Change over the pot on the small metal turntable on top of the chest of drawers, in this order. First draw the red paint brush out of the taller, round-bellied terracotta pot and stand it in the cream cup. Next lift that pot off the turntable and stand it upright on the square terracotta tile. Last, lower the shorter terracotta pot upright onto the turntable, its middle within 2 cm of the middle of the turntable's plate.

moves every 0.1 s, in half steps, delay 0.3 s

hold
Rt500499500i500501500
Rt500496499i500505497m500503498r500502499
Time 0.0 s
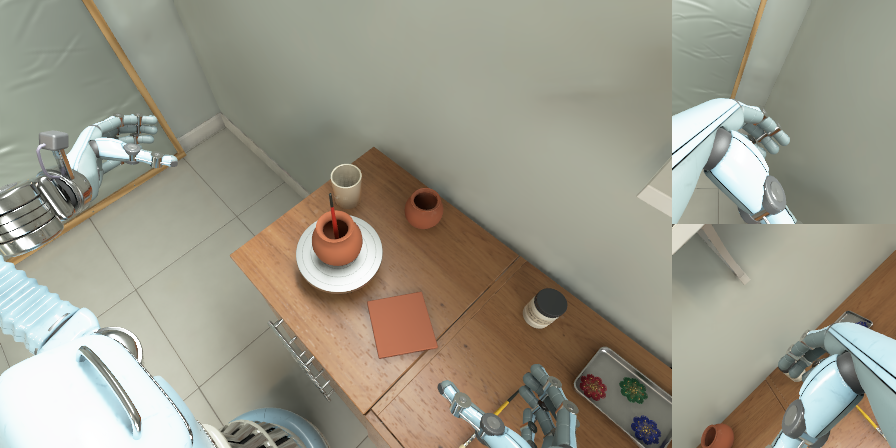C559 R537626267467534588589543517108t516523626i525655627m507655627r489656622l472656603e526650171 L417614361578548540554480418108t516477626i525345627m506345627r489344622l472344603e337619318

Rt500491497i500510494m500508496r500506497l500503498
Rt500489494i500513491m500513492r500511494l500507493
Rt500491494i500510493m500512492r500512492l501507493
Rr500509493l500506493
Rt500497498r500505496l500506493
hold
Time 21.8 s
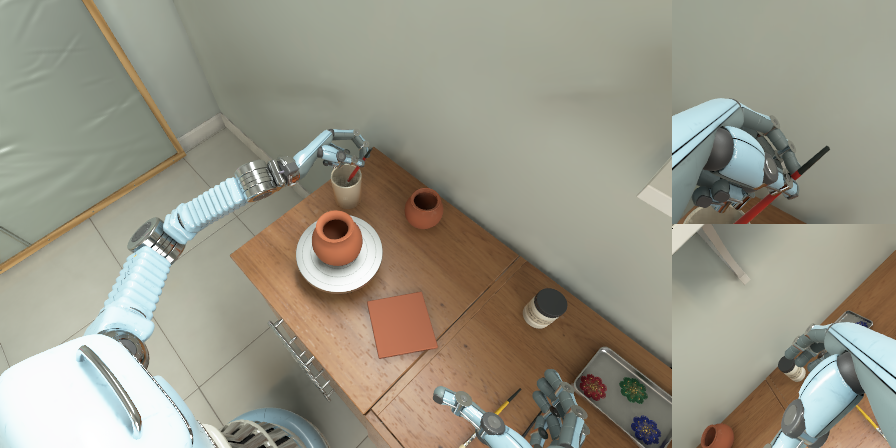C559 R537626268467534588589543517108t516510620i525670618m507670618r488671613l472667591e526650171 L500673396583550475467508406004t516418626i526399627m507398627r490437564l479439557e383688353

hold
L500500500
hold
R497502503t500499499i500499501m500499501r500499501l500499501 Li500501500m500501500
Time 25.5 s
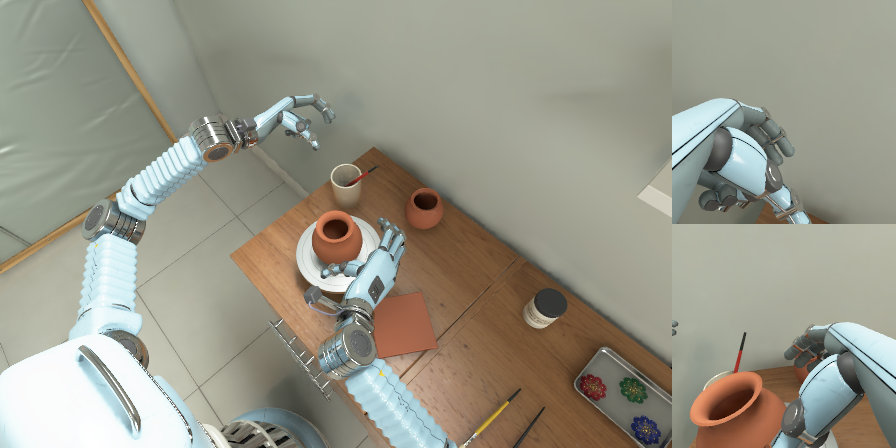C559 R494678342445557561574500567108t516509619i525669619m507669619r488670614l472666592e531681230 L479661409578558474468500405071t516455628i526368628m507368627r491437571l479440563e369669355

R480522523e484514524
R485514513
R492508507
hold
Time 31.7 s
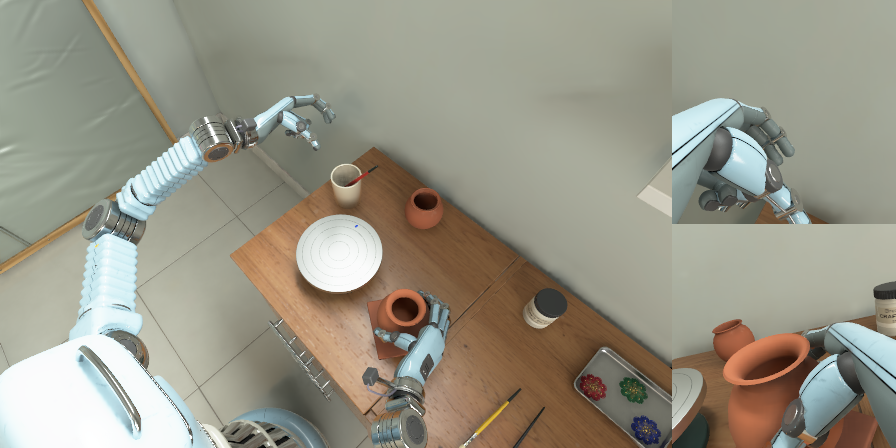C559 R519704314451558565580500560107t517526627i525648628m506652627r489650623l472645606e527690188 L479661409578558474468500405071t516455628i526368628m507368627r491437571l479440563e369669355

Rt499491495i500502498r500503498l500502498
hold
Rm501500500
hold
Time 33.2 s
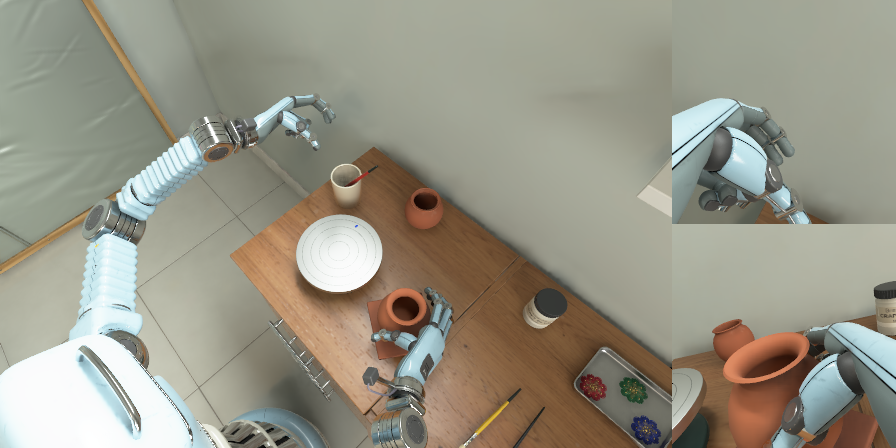C559 R519704315451557565580500560108t516514621i525665622m507664622r488665617l472663596e527690188 L479661409578558474468500405071t516455628i526368628m507368627r491437571l479440563e369669355

R522470468t500500499
R536454450e505424442 L499498498
R548444440e501398431
R560434450498500501500e497392442
R567428471498502504500e498396467
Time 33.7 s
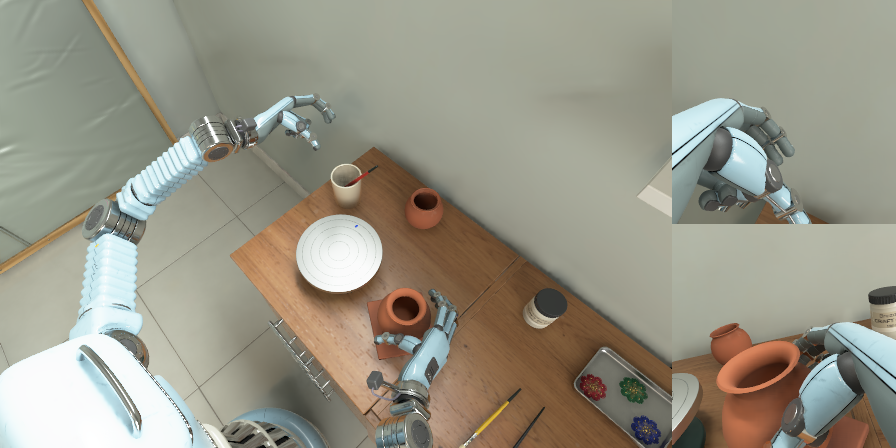C559 R522701311451557565580500560108t516514622i525665622m507664622r488665617l472663596e527686185 L479661409578558474468500405071t516455628i526368628m507368627r491437571l479440563e369669355

R570428508501502507500
R569434540499504508500 L500502500
R565442563498504510500
R559448574499504511500
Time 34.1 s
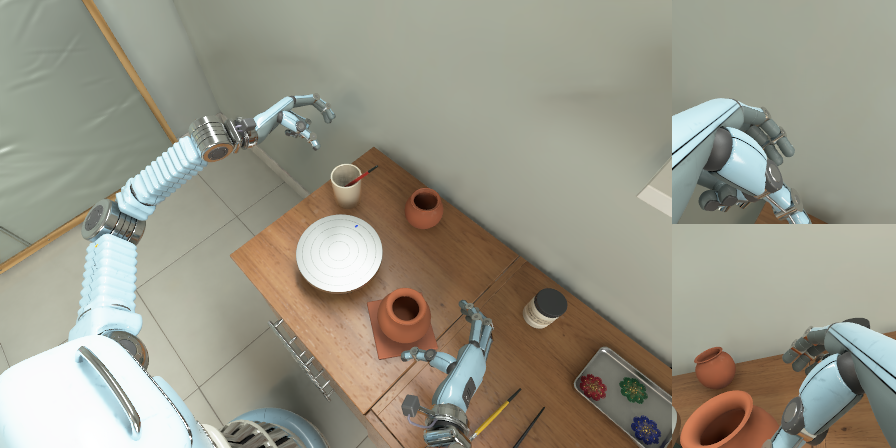C559 R535687301450557565580502559108t516514621i525665622m507664622r488665617l472663596e527663173 L479660409578558474468500405071t516455628i526368628m507368627r491437571l479440563e369669355

R554452580499506511500
R549456584496508511500
R536468590494514508500
R523482599494520505500
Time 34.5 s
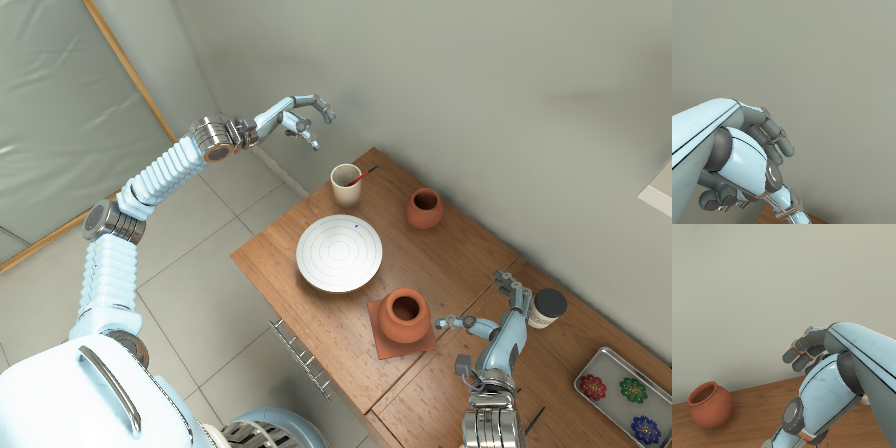C559 R549673313447553566581509558108t516514621i525665622m507664622r488665617l472663596e533659187 L479661409578558474468500405071t516455628i526368628m507368627r491437571l479440563e369669355

R501500602493528501500e501494621
R480518602490534498500e490494623
R462530594489538494500 L497498500
R452540585488538492500
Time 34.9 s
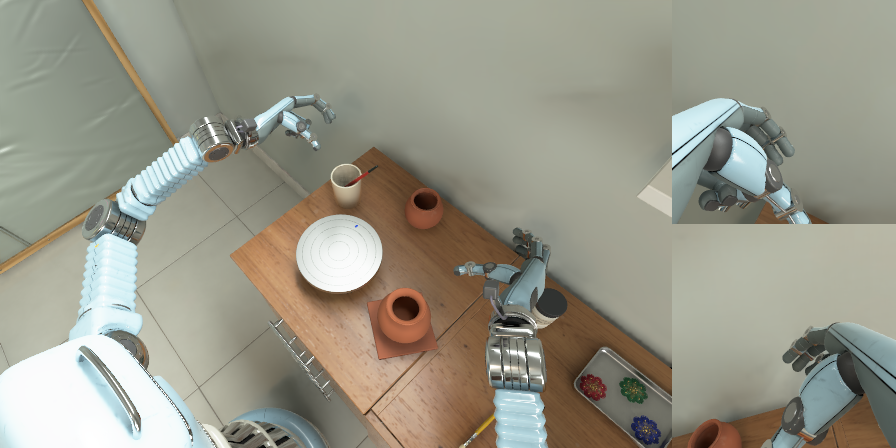C559 R558666333449552569585516550108t516514621i525665622m507664622r488665617l472663596e537659211 L479661409578558474468500405071t516455628i526368628m507368627r491437571l479440563e369669355

R446548576489536491500
R441550570489534491500
R442548558489532491500e441506606
R446542547492528491500e441502591
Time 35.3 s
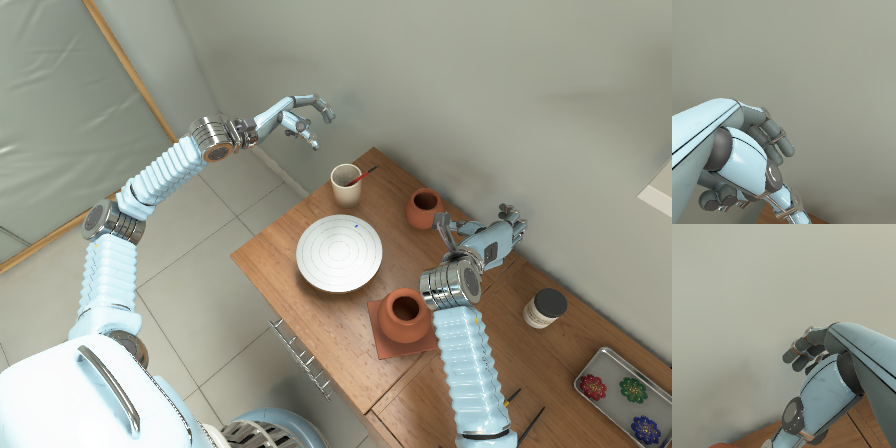C559 R553672354470560574595517525108t516514621i525665622m507664622r488665617l472663596e533659238 L478661409578558474468500405071t516455628i526368628m507368627r491437571l479440563e369669355

R458532534493520492500
R472522522496514495500
R485512510
R494506502499502498500
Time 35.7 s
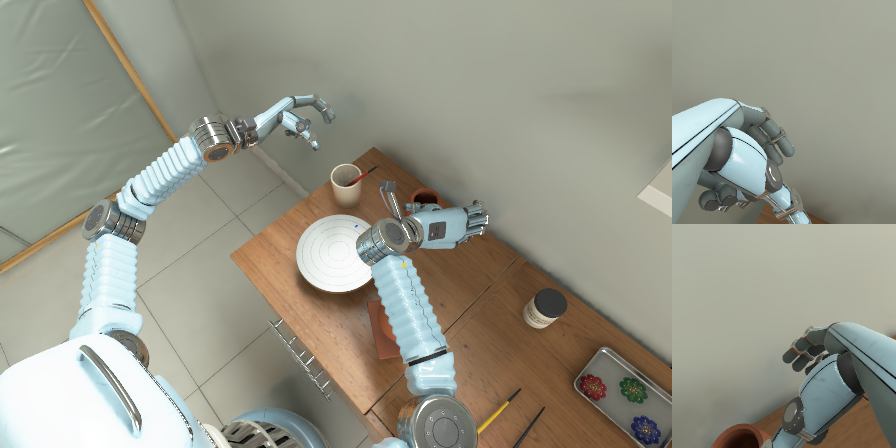C559 R542682367492567574599512500108t516514621i525665622m507664622r488665617l472663596e521660260 L478661409578558474468500405071t516455628i526368628m507368627r491437571l479440563e369669355

hold
hold
R499520511t500501501i500497502m500496502r500497502l500497503
R500542524t500503502i500495503m500495503r500495503l500496504
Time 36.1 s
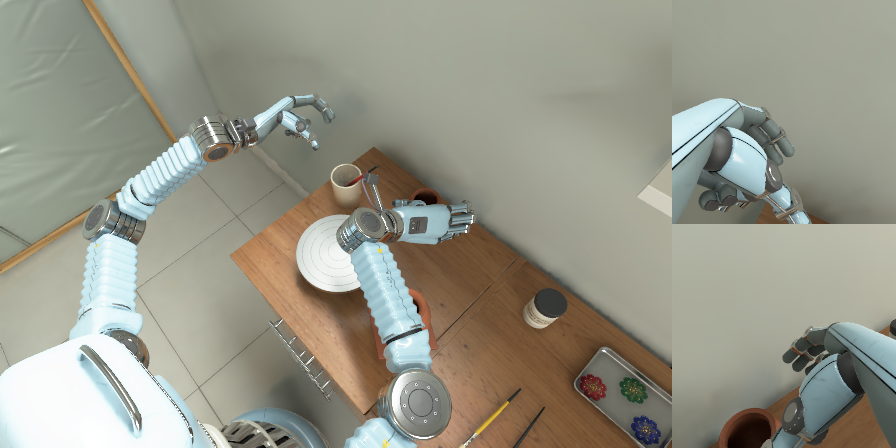C559 R538685371499568573599509493108t516514621i525665622m507664622r488665617l472663596e516661267 L478661409578558474468500405071t516455628i526368628m507368627r491437571l479440563e369669355

R498560534501498502500t500503503l500496504
R497566537t500503503i500495503m500497502r500496502l500497503 L500498500
R498564534t500503503
R499558530t500501501i500499501l500499501e460518527
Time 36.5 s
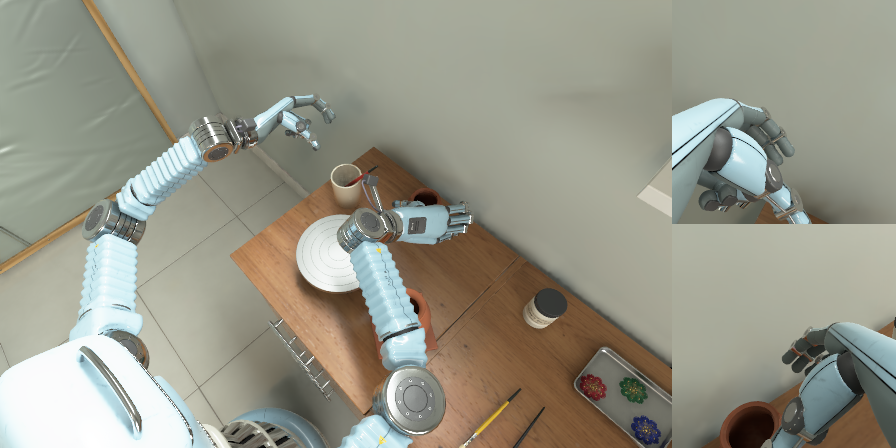C559 R539690373498569573599509494108t516515622i525662623m507661624r488662619l472660598e513663269 L479661409578558474468500405071t516455628i526368628m507368627r491437571l479440563e369669355

R498544523t500504501i500496502m500497501
R499526514t499500500i501500500m500499500
R500514506t500502501i500498501m500499500
Rt500498500i500502499m500501500
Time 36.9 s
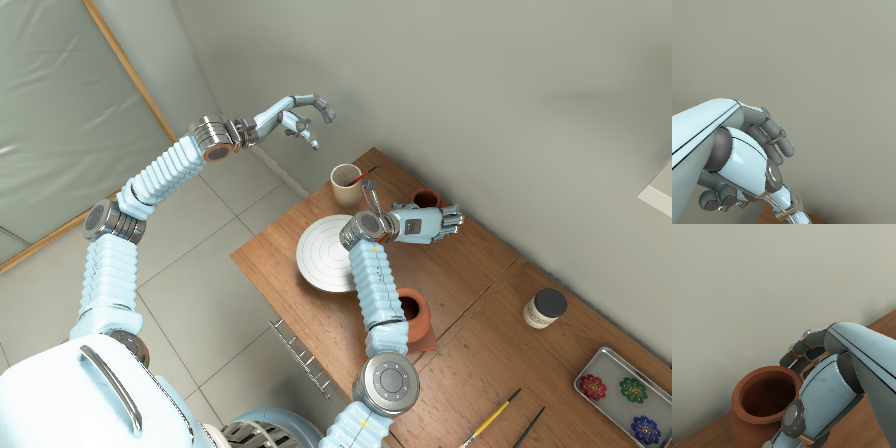C559 R538704381497568573599510495108t516520626i524658626m507658626r489659620l472658601e505669275 L479661409578558474468500405071t516455628i526368628m507368627r491437571l479440563e369669355

Rt500499499
Rt500498499
hold
hold
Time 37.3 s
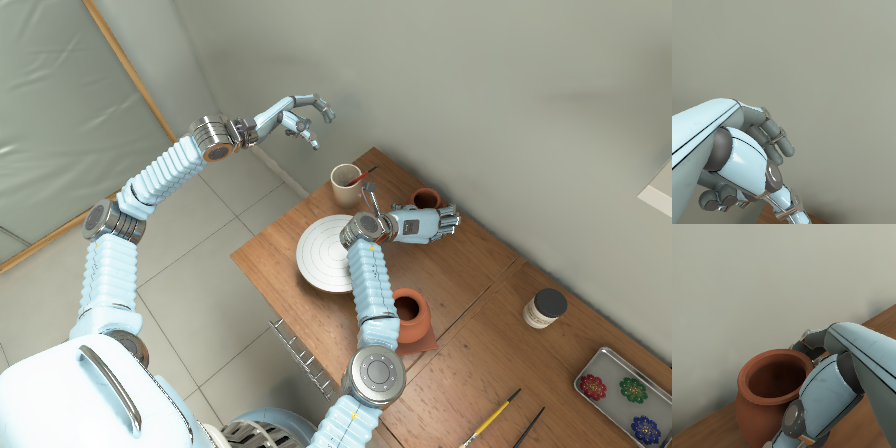C559 R538708383498568573599510494108t517523627i525657626m507657626r489659620l472658601e501670277 L479661409578558474468500405071t516455628i526368628m507368627r491437571l479440563e369669355

Rt500509500i500488501m500488501r500489502l500494505
Rt500511502l500492505
Rt500511501i500488501m500488501r500487501
Rt500511500i500487500m500487500r500487500l500488501
Rt500512500i500487500m500495500r500488500l500488500
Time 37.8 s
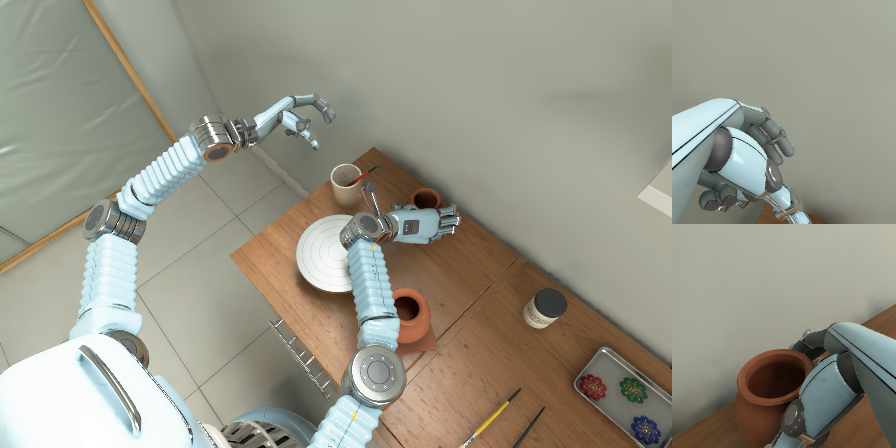C559 R538708383498568573599510494108t516522626i525655626m507655626r489656621l472656602e501670277 L479661409578558474468500405071t516455628i526368628m507368627r491437571l479440563e369669355

Ri500495500m500502500r500494500l500489499
Rt500505503i500498501m500498501r500496500l500497499
Rt500507501i499492502m500494501
Rt501517500i499482503m500488501r500496501
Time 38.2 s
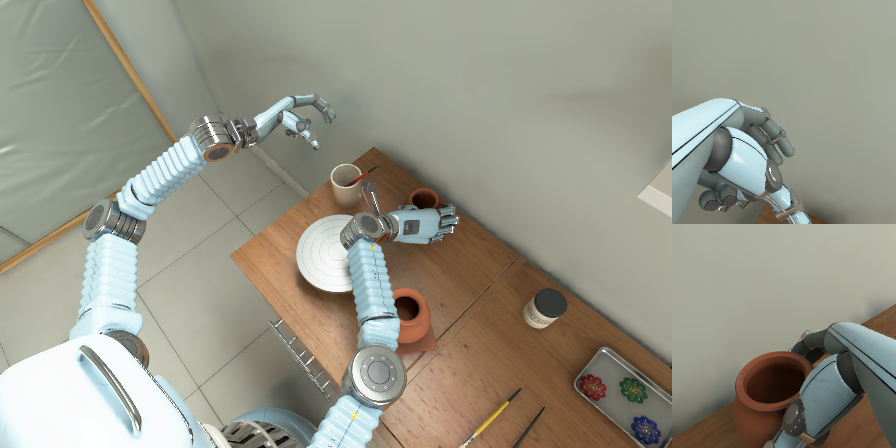C559 R538708383498568573599510494088t516536627i525639627m507641627r489639622l473641607e501670277 L479661409578558474468500405071t516455628i526368628m507368627r491437571l479440563e369669355

Rt500520500i499480502m500487500
R500486500
R500460500r501496501
R493430495500498500500m500486501
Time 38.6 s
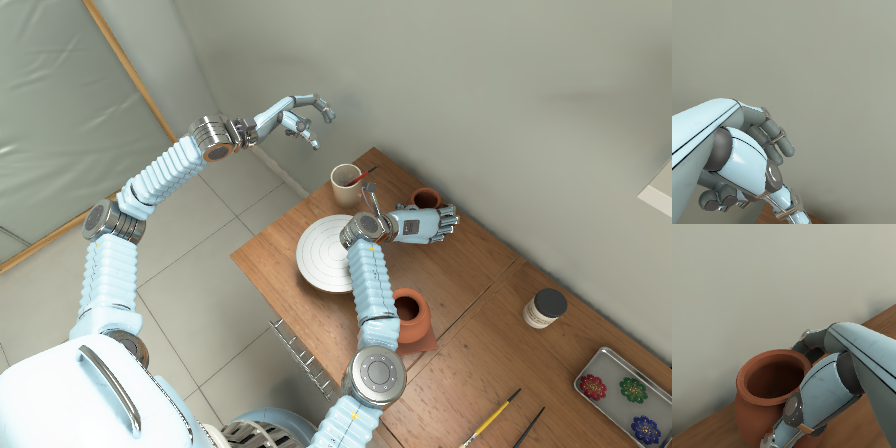C559 R538708383498568573599510494095t516532628i525642627m507645627r488639622l472638606e502670277 L479661409578558474468500405071t516455628i526368628m507368627r491437571l479440563e369669355

R481408487500496500500
R463406476501492502500e540456476
R444418466500486500500
R428440457500482500500
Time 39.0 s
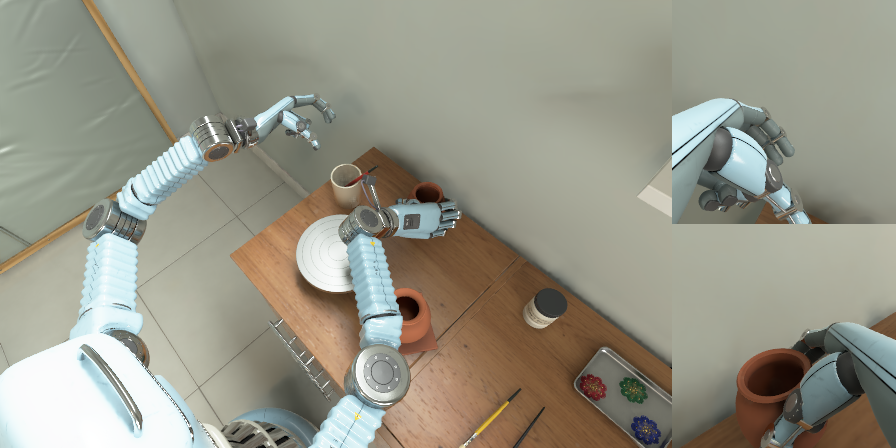C559 R537700383497568573599510495097t516532626i525644626m507646627r488641622l472638606e504667276 L479661409578558474468500405071t516455628i526368628m507368627r491437571l479440563e369669355

R416466449500478500500r501496501
R410486446500476500500e535502464
R410496446500476500500e529502469
R407500445498478501500e520508477
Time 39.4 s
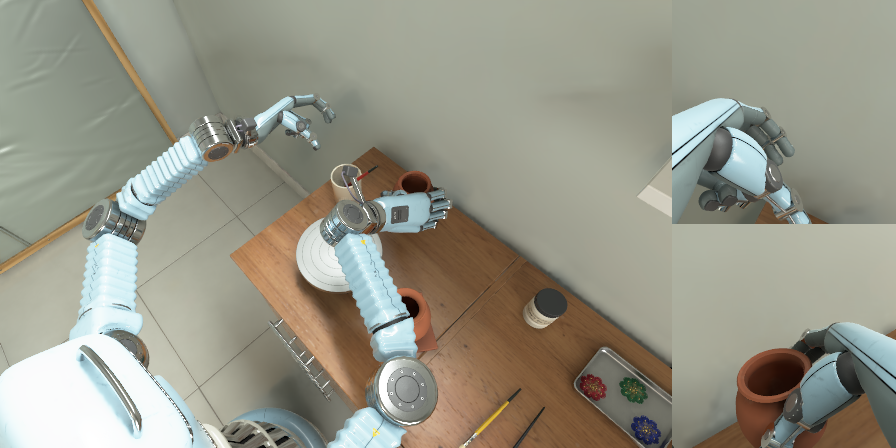C559 R526683376491568573599510504097t516532626i525644626m507647627r488641622l472638606e512660270 L479661409578557474468500405071t516455628i526368628m507368627r491437571l479440563e369669355

R407502445498478501500e514510483
R414500450498478501500e509506486 L499498498
R425502456498480501500e506506492
R441502466500484500500e503506495
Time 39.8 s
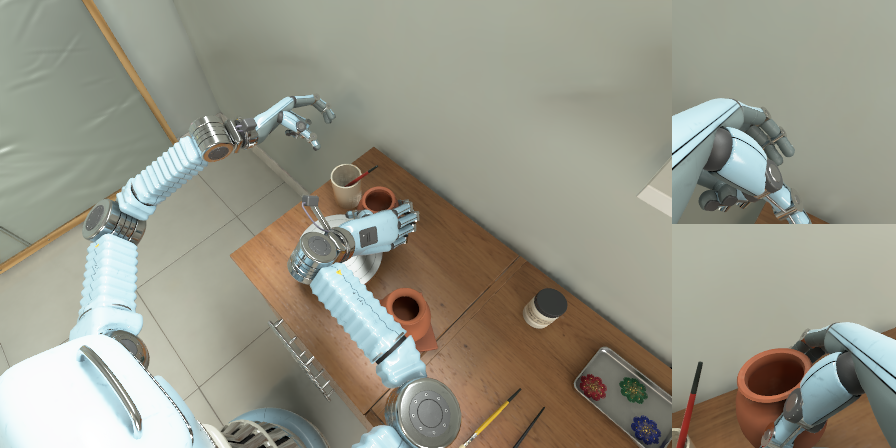C559 R505681364479568570597509520096t516533626i525644626m507647627r488642623l472638606e519661263 L479661409577558474468500405071t516455628i526368628m507368627r491437571l479440563e369669355

R459502474500490500500e500504497
R476500484498494501500
R489500494
hold
